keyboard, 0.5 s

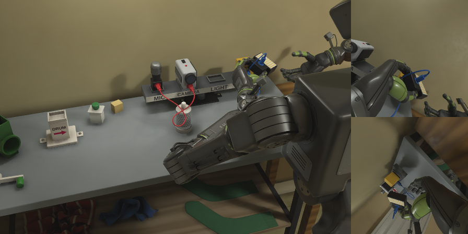R 410 769 1312, -92 -29 -26, -33 94 10, 63, tips 15 8 124, 21 86 125, 4 86 125, -12 86 121, -26 85 110. L 279 752 1252, 65 8 76, 71 30 -64, 47, tips 14 -15 124, 24 -76 125, 7 -77 125, -10 -42 56, -22 -42 51. Base. Camera 926, 0 61 79, 100 0 0

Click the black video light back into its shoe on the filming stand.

R> a54 s11 j1 x2 thumb 0 -3 0 middle 1 0 0 little -1 0 0 L> a1 x15
